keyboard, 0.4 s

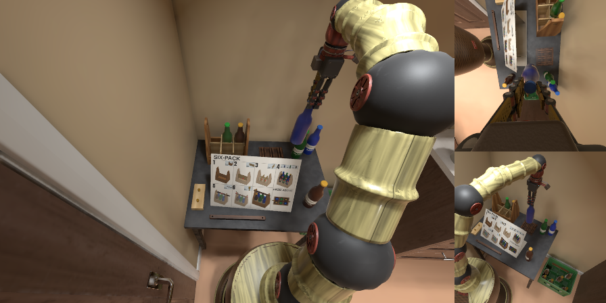R 321 471 598, 0 100 -2, 3 2 100, 29. Base. Camera 1764, 0 80 61, 100 0 0

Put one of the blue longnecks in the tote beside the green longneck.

> a90 r10 w37 x29
